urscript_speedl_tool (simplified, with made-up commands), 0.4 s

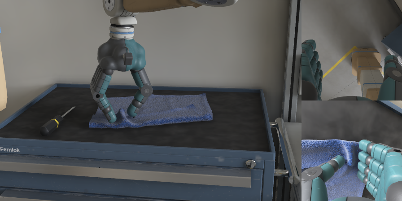R -87 365 1031, -6 100 -5, -98 -7 -20, 32, tips 0 -31 180, 43 27 183, 14 27 183, -14 27 183, -43 27 183. L -932 310 862, 0 100 0, 82 0 57, 156, tips 0 97 180, 43 -93 183, 14 -93 183, -14 -93 183, -43 -93 183. Camera 407, -1 32 95, 100 3 0

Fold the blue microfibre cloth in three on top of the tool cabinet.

right: speedl(in_tool([0.000, 0.000, 0.000, 0.00, 0.00, 0.00]), a=5)
right: rq_move(225)
right: set_thumb([0.000, 0.011, 0.000])
right: set_index([0.000, -0.016, 0.000])
right: set_middle([0.000, -0.016, 0.000])
right: set_ring([0.000, -0.016, 0.000])
right: set_little([0.000, -0.016, 0.000])
left: speedl(in_tool([0.000, 0.000, 0.000, 0.00, 0.00, 0.00]), a=5)
left: rq_move(0)
left: set_thumb([0.000, 0.000, 0.000])
left: set_index([0.000, 0.000, 0.000])
left: set_middle([0.000, 0.000, 0.000])
left: set_ring([0.000, 0.000, 0.000])
left: set_little([0.000, 0.000, 0.000])
